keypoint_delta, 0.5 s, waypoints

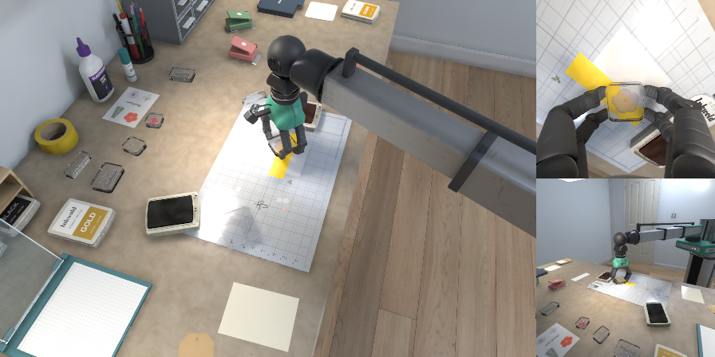R 35 693 592, 0 100 1, -46 0 89, 44, tips 18 -30 146, 18 30 146, -18 30 146, -18 -30 146. Camera 714, 0 82 58, 100 0 0

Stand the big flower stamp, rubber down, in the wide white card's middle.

R500488500493500513507500487t500533485i500453477m500453477r500547476
